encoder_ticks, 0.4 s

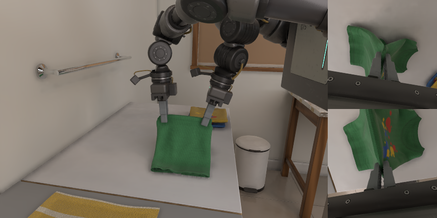R joints 112 -8 -111 123 -71 -7 45, 407 -11 132, 29 -3 -96, -11 -99 0, 7. L joints 104 -10 -115 70 -70 27 -17, 537 -27 133, -8 1 -100, -12 -99 0, 8. Torso joints 652. Camera 471 714 384, 9 -95 -29, -100 -9 1
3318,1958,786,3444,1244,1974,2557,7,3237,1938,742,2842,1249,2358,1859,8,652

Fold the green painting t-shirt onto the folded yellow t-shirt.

3358,1976,822,3457,1236,2020,2556,4,3279,1936,743,2846,1243,2398,1863,4,651
